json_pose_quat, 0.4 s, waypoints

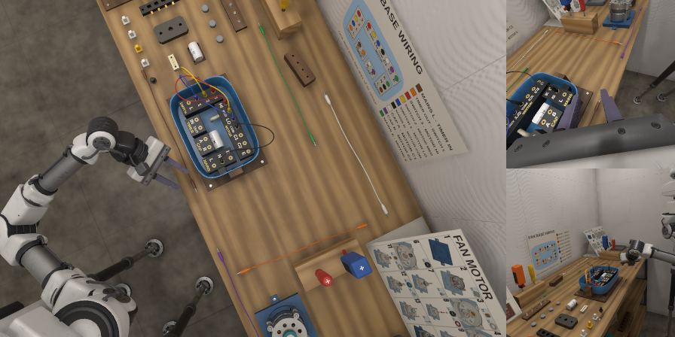R 560 85 985, 5 -76 -64, -100 -7 0, 36. Base. Camera 621 -109 1943, 8 5 -100, 58 -82 0
{"arm": {"position": [0.560, 0.085, 0.985], "rotation": [0.288, 0.664, -0.617, 0.308], "gripper": 0.036}, "base": [0.000, 0.000, 0.000]}

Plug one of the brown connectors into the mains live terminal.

{"arm": {"position": [0.560, 0.079, 0.883], "rotation": [0.306, 0.661, -0.593, 0.342]}}
